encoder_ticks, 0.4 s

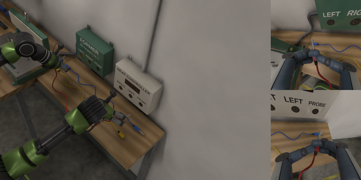R joints 12 -1 115 29 -85 68, 577 -294 120, 62 -30 -73, -8 -94 32, 0, tips 0 -8 127, 12 -2 129, -12 14 132. L joints -19 2 111 9 -74 99, 583 105 121, 58 34 -74, 15 -94 -31, 0, tips 0 8 127, 12 0 127, -12 -13 132. Torso joints 637. Base. Camera 135 -649 961, 53 37 -76, 68 -72 12
2181,2035,3354,2373,1085,2816,0,0,-8,127,12,-2,129,-12,14,132,1831,2073,3316,2146,1203,3175,0,0,8,127,12,0,127,-12,-13,132,637,0,0,2048

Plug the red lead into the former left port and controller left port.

2159,2100,3300,2444,981,2726,0,0,-3,125,12,-5,126,-12,1,124,1886,2113,3286,2321,1112,2950,0,0,4,126,12,2,126,-12,1,123,637,0,0,2048
